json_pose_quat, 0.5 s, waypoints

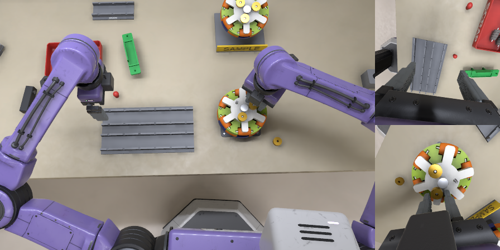R 476 -45 98, 0 0 -100, 56 83 0, 32. L 437 362 177, 0 0 -100, 100 8 0, 94. Base. Camera 142 132 963, 29 1 -96, 5 -100 0
{"right": {"position": [0.476, -0.045, 0.098], "rotation": [0.001, -0.292, -0.956, 0.000], "gripper": 0.032}, "left": {"position": [0.437, 0.362, 0.177], "rotation": [0.001, -0.680, -0.734, 0.002], "gripper": 0.094}, "base": [0.000, 0.000, 0.000]}

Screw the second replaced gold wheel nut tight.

{"right": {"position": [0.477, -0.043, 0.097], "rotation": [0.000, -0.195, -0.981, 0.000]}, "left": {"position": [0.437, 0.361, 0.177]}}
